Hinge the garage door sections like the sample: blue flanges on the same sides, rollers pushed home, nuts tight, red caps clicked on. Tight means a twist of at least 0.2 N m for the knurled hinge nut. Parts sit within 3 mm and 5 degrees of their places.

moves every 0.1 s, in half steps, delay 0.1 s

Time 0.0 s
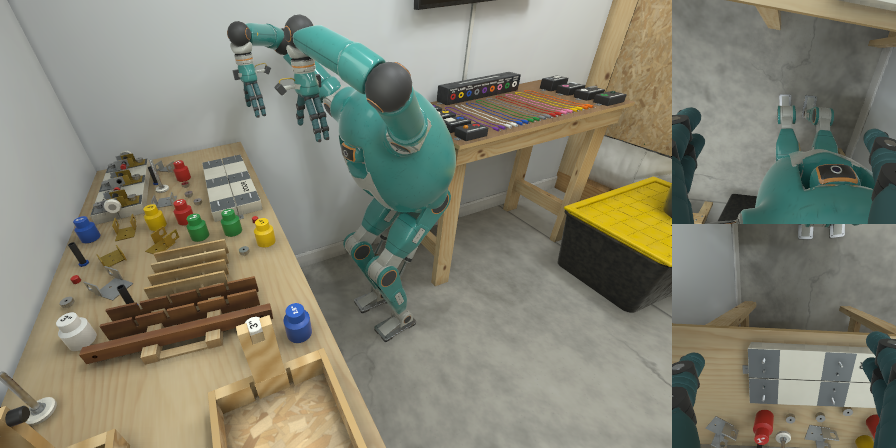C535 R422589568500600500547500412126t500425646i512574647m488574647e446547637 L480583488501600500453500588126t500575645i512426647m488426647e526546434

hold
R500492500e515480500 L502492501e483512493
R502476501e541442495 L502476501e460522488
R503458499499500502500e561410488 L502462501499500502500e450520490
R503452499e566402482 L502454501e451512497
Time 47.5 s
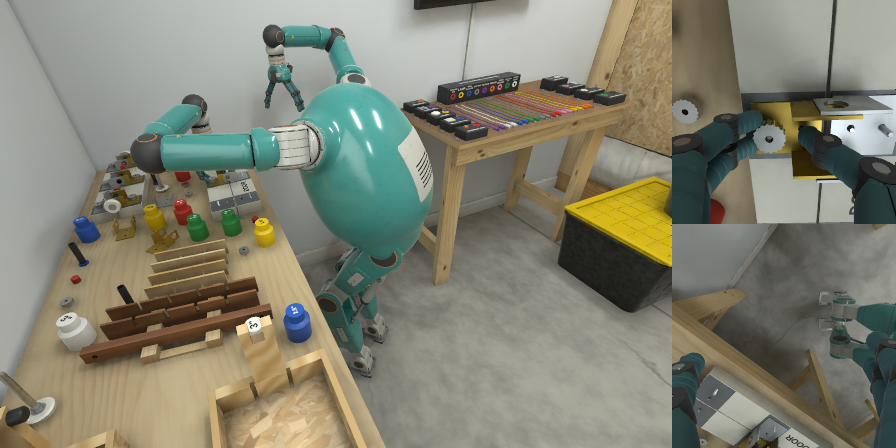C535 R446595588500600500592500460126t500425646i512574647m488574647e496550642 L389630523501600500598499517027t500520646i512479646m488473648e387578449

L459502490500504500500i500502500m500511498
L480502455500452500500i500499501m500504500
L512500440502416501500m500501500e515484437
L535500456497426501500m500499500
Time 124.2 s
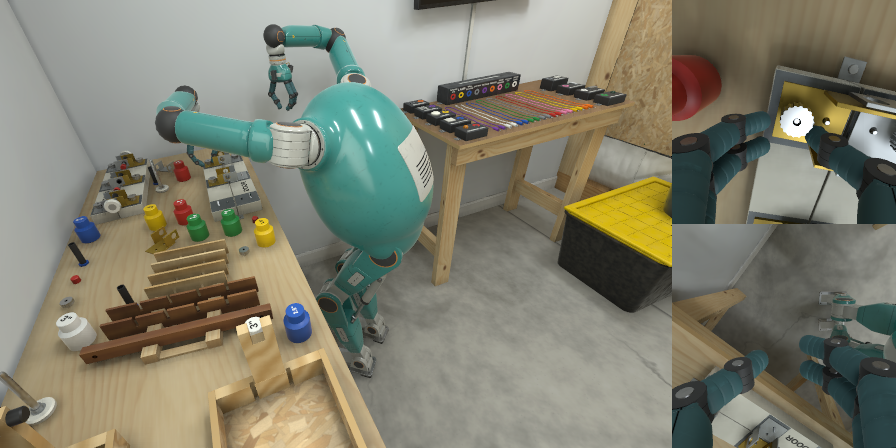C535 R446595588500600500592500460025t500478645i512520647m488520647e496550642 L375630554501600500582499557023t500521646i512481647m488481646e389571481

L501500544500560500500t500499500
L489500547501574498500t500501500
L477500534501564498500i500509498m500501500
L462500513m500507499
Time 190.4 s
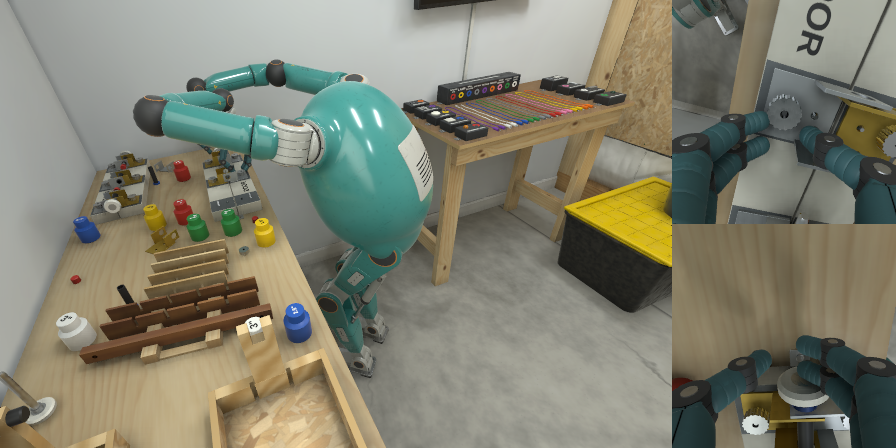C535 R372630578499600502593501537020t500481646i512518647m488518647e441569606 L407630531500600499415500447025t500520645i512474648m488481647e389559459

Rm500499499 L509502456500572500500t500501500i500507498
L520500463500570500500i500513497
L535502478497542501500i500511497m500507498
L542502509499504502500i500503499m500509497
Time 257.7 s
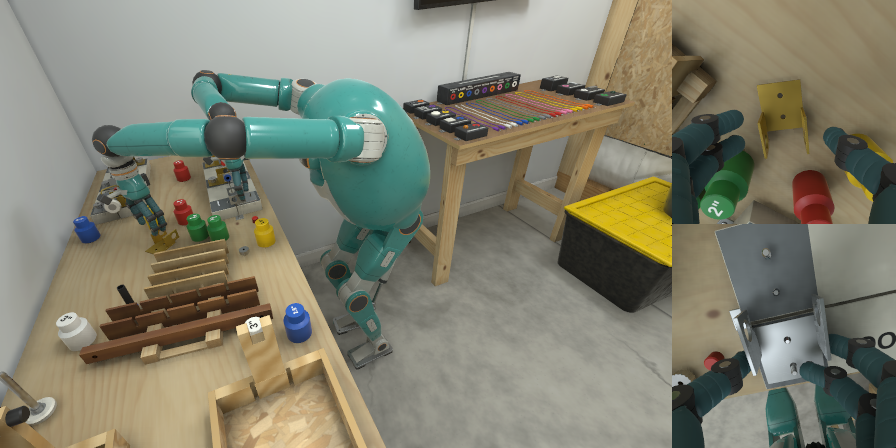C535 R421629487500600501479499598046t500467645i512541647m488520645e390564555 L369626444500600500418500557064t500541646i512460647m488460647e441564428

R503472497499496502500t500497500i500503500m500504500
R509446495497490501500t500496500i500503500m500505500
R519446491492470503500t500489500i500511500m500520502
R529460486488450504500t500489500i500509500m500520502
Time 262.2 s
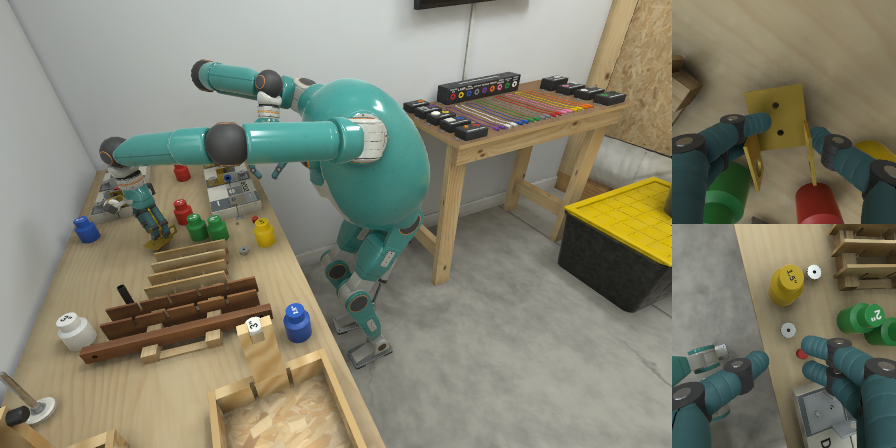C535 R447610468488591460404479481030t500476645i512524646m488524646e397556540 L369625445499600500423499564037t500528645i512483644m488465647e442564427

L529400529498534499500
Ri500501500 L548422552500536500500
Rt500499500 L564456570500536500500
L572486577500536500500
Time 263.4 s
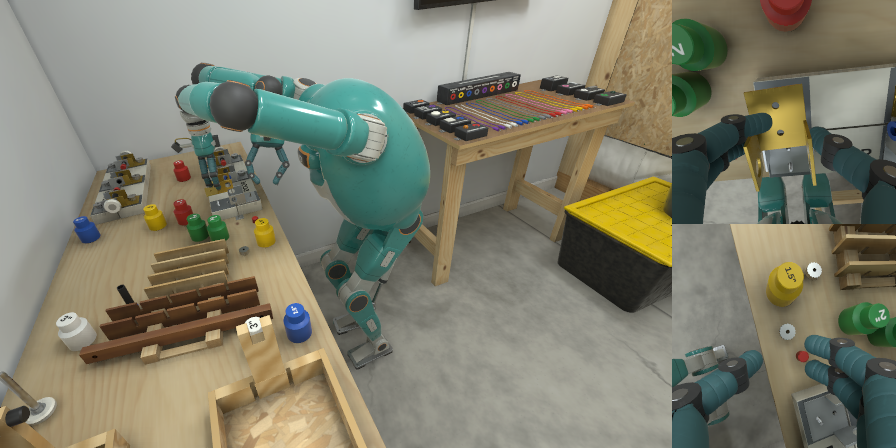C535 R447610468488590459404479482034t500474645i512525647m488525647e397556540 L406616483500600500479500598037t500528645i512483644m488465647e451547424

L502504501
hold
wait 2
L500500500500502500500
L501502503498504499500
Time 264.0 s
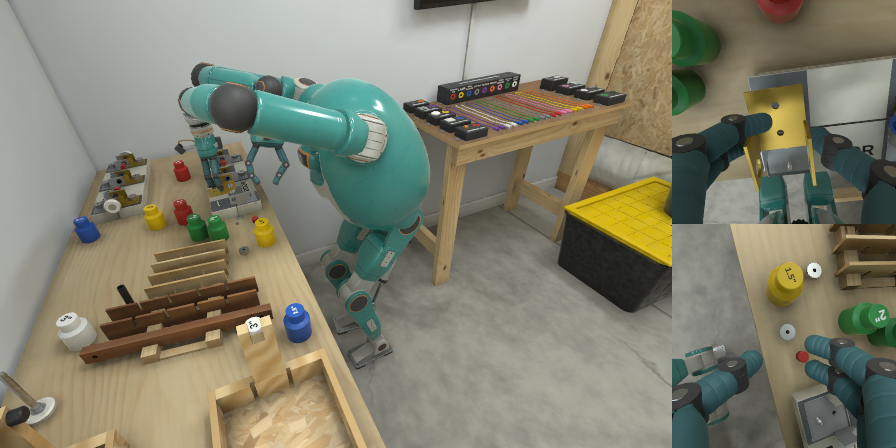C535 R447610468488591459404479482034t500474645i512525647m488525647e397556540 L406617483500600500480500598037t500528645i512483644m488465647e450547424

L501506507496506498500
L500510506
L499510502
L500510500
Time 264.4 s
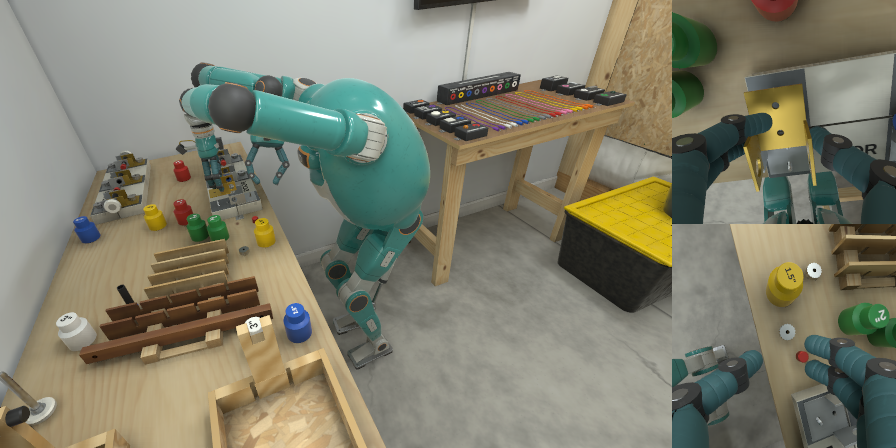C535 R447610468488591459404479482034t500474645i512525647m488525647e397556540 L406619484501600499483501599037t500528645i512483644m488465647e449548425

L500510500
L500510500
L500510500
L500510500
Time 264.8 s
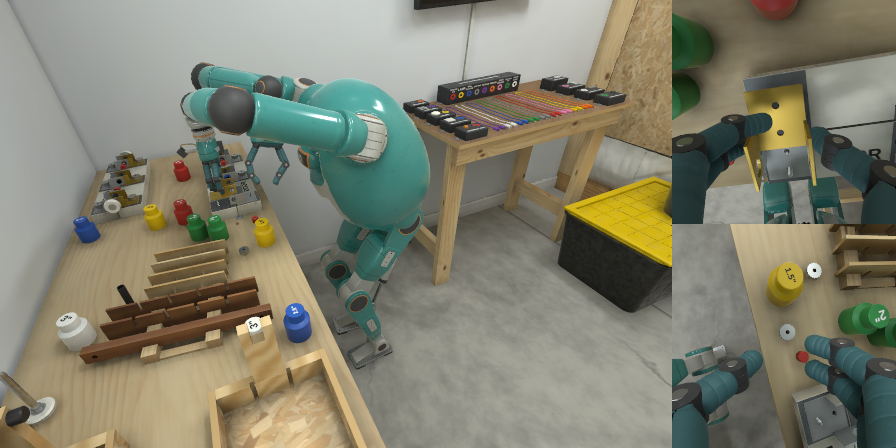C535 R447610468488591459404479482034t500474645i512525647m488525647e397556540 L406621484501600499483501599037t500528645i512483644m488465647e449549425

L500510500
L500510500
L502510501
L502510501
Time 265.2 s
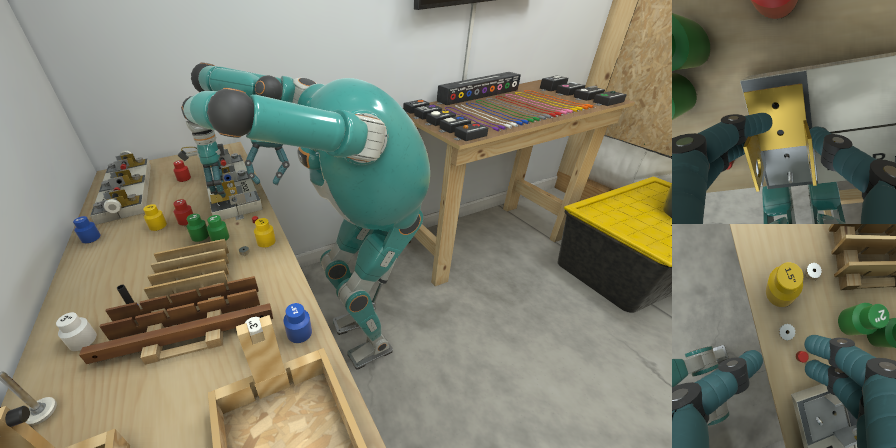C535 R447610468488591459404479482034t500474645i512525647m488525647e397556540 L406624484501600499483501598037t500528645i512483644m488465647e448550425

L500510500
L500510500
L500510500
L500510500
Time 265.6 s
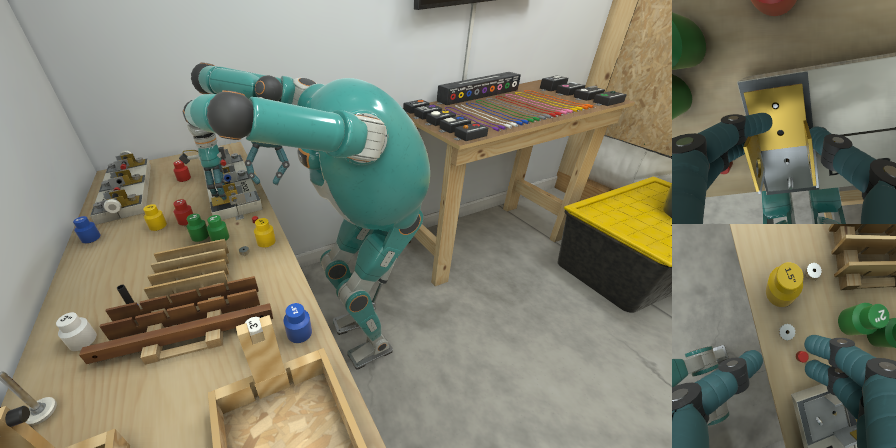C535 R447610468488591459404479482034t500474645i512525647m488525647e397556540 L407626484501600499483501598037t500528645i512483644m488465647e448552425

L500510500
L500510500
L500510500
L500508500
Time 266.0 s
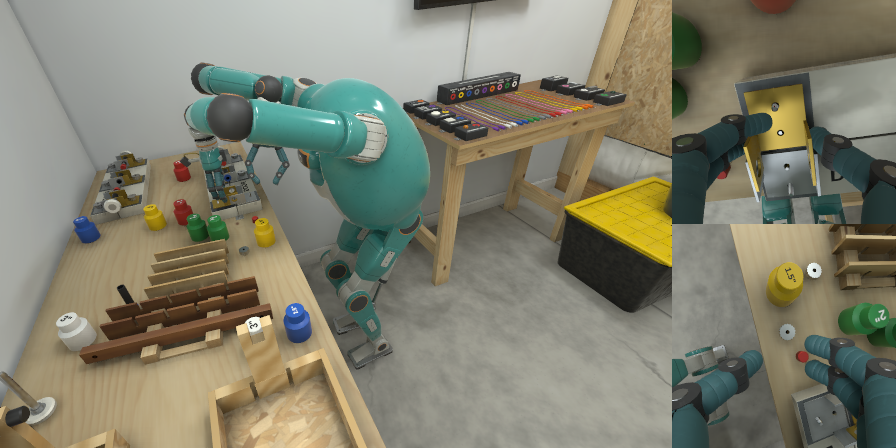C535 R447610468488591459404479482034t500474645i512525647m488525647e397556540 L406628484501600499483501599037t500528645i512483644m488465647e447553425

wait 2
Lt500490498m500517497
Lt500497499m500506499
Lt500501500i500499500m500499500
Lt500502500i500498500m500498500
Lt500503500i500496500m500497500
Lt500504500i500495500m500496500
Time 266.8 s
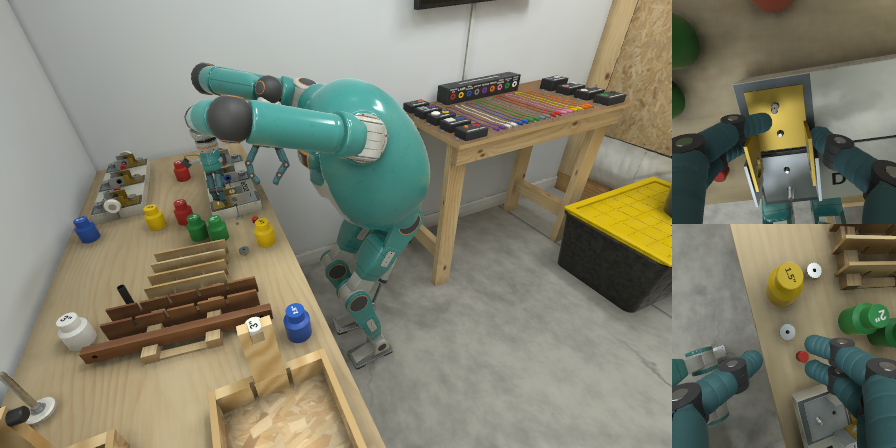C535 R447610468488591459404479482034t500474645i512525647m488525647e397556540 L406629484501600499483501598040t500530645i512482644m488463647e447553425

Lt500511500i500482502m500490500
Li500482503m500493500
Li500484503m500497500
Lm500503500
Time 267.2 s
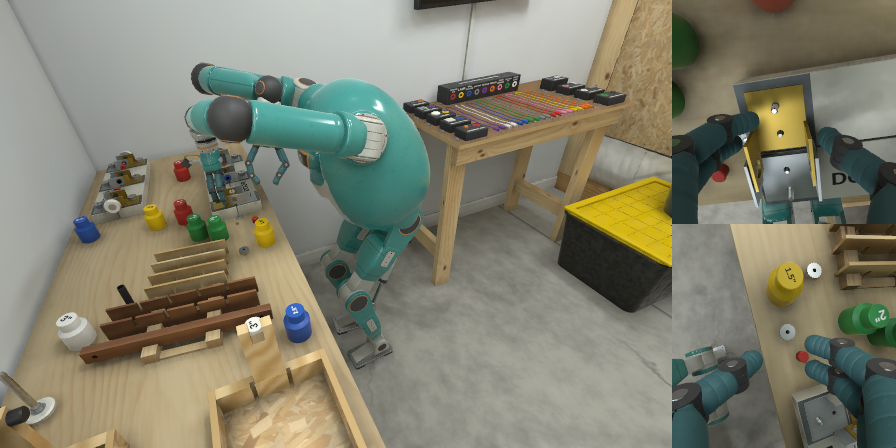C535 R447610468488591459404479482034t500474645i512525647m488525647e397556540 L407629484501600499483501599063t500540645i512464646m488456647e447553425

Li500496500
hold
L500494500
L500468500i500499500
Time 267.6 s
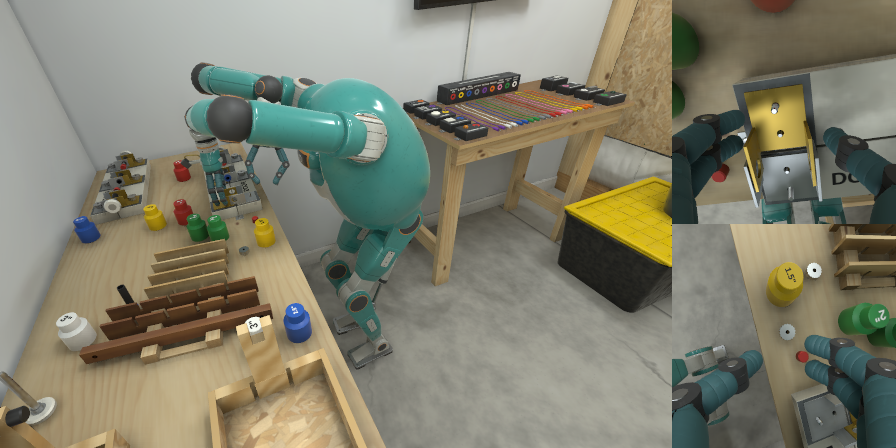C535 R447610468488591459404479482034t500474645i512525647m488525647e397556540 L407629484501600499483501598065t500541645i512460647m488459647e447553425

L500442494500496500500
L506434464500486500500
R499504497504500500500 L516442431500474500500e549466453
R491524485517500496500 L521466407500468500500e558478437
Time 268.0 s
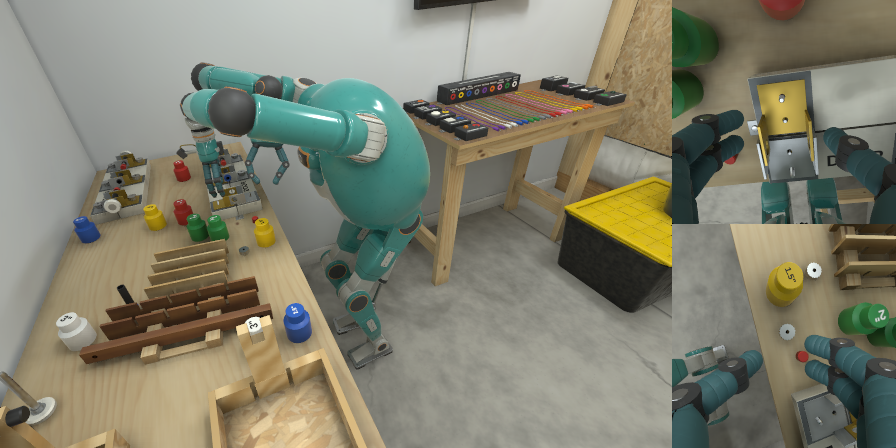C535 R447610468488591460404479481034t500474645i512525647m488525647e397556540 L408616477501600499473501596065t500541645i512460647m488459647e454546419

R484548472532500491500 L521490396500468500500e560494432
R478566465542500487500 L521502392500468500500e563502431
R477572462545500486500 L521506390500468500500e565506436
R480566470538500487500 L521506392500468500500e568510439
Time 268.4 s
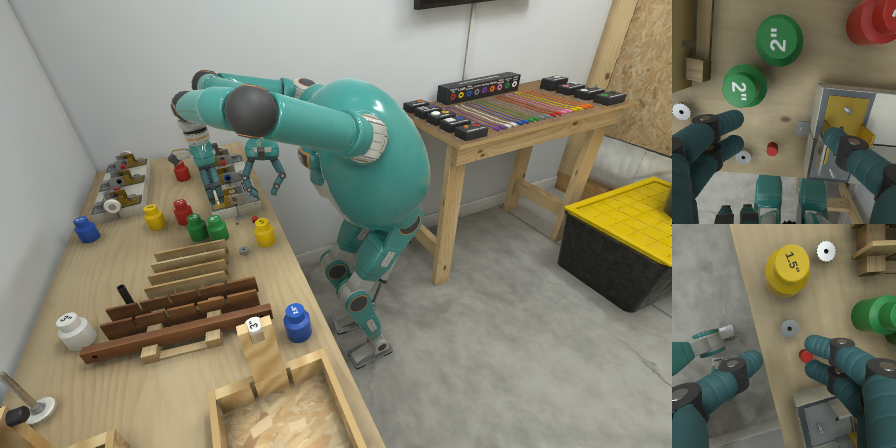C535 R443621463495598483403491478034t500474645i512525647m488525647e400564529 L412614457501600499453501588065t500541645i512460647m488459647e467546405

R487556479527500492500 L523506393500470500500e567510448
R492530488514500497500 L521502401500472500500
R497510497 L519502413500474500500
L511504446500484500500
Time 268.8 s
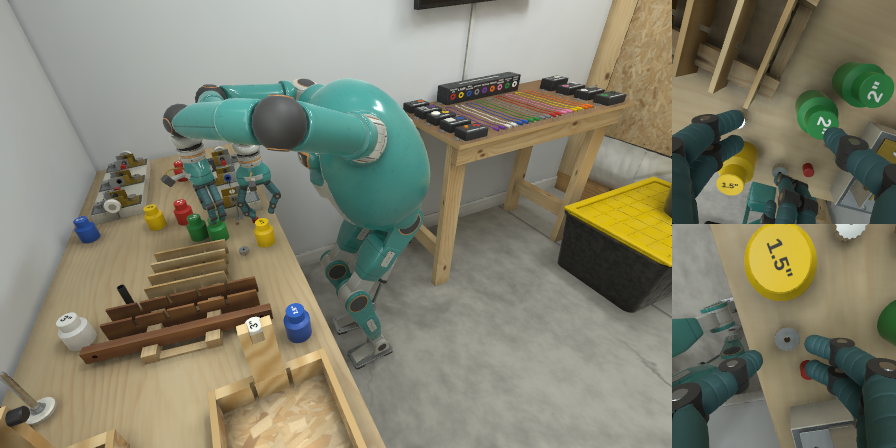C535 R441630459500600501403500477034t500474645i512525647m488525647e403569523 L416616435500600500435500576065t500541645i512460647m488459647e481549395

hold
L498500499
R500500500
hold
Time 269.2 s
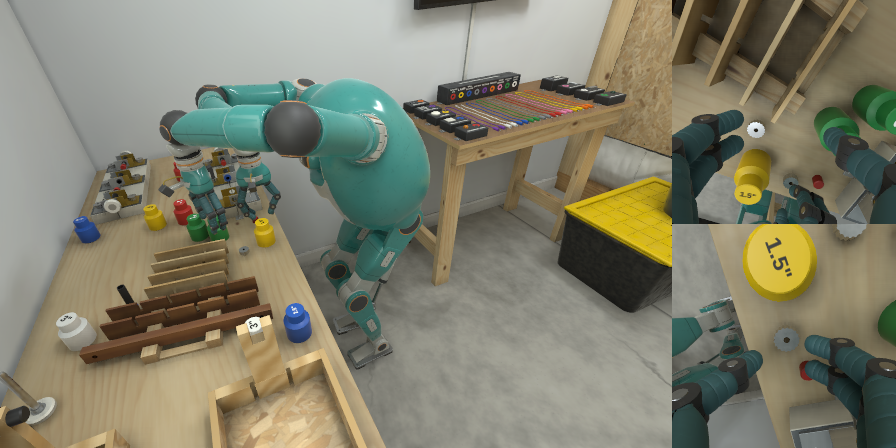C535 R441631460500600500403500477034t500474645i512525647m488525647e402569523 L417616430500600500431500573065t500541645i512460647m488459647e482549394

hold
R500514500
R501530498
R499536497500502500500
R499532497
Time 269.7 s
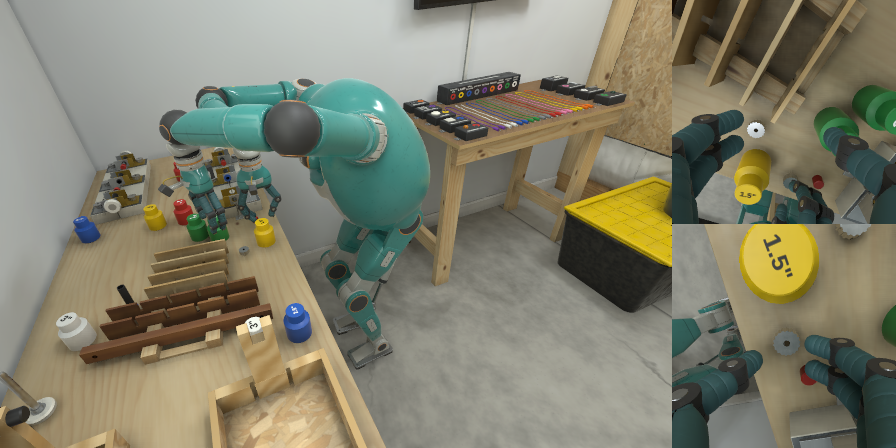C535 R441635459500600500403500477034t500474645i512525647m488525647e402572523 L417616430500600500431500573065t500541645i512460647m488459647e482549394

R500528500
R500524500
R500516500
hold
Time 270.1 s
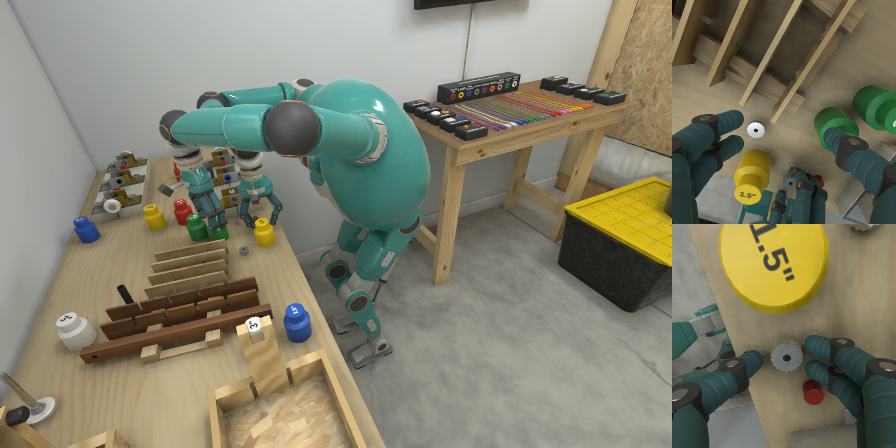C535 R441641459500600500403500478034t500474645i512525647m488525647e402574522 L417616430500600500431500573065t500541645i512460647m488459647e482549394

hold
hold
Rt500508500i500492500m500491500 Lt500492501i500508500m500508500
Rt500502500i500499500m500498500 Lt500488501i500512500m500512500
Rt500506499i500496499m500495499 Lt500488500i500512500m500512500
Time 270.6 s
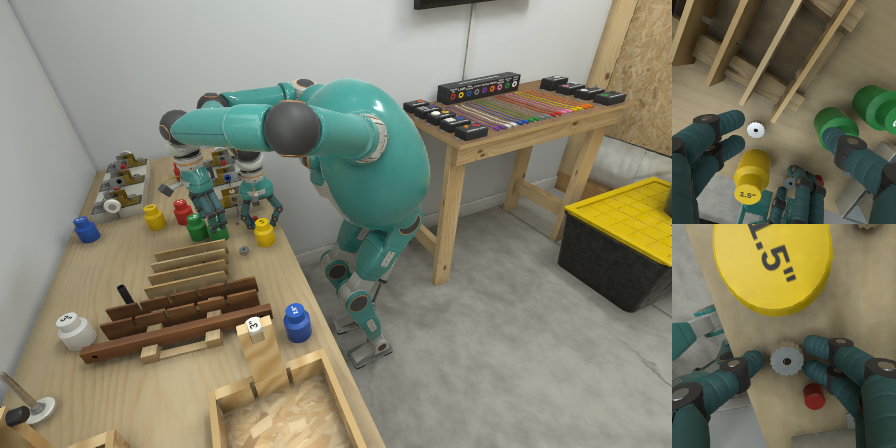C535 R441641459500600500403500478025t500478645i512521647m488520647e402575522 L417616430500600500431500573054t500535646i512465647m488464647e482549394

Rt500505500i500495500m500494500 Lt500497500i500503500m500503500
Rt500505500i500495500m500495500 Lt500494499i500504499m500505499
Rt500504500m500495500 Lt500496500i500504500m500504500
Rt500501500i500499500m500498499 Lt500495499i500504499m500505499
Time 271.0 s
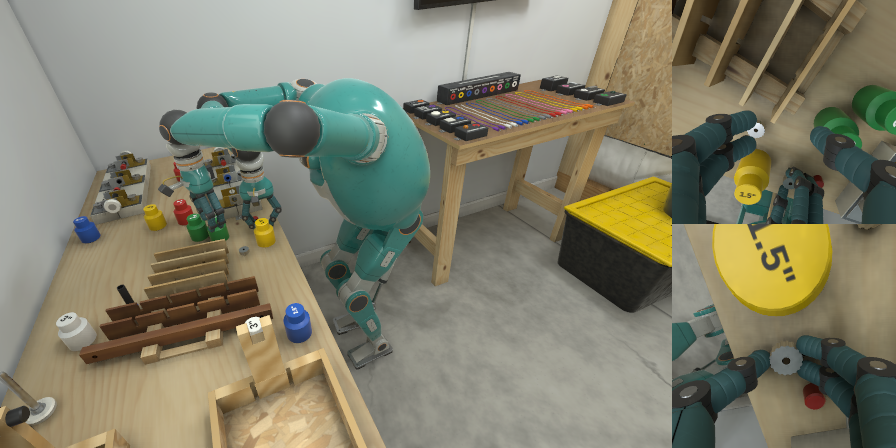C535 R441641459500600500403500478019t500481646i512518647m488518647e402574522 L417616430500600500431500573039t500528645i512472646m488471647e482549394

Rt500505498i500497499m500495498 Lt500490497i500509498m500509498
Rt500509497i500494498m500492497 Lt500498500i500501500m500502500
Rt500511496i500493498m500491497 Lt500493498i500505499m500505499
R500484500500504500500i500493498 Lt500505502i500498501m500498501
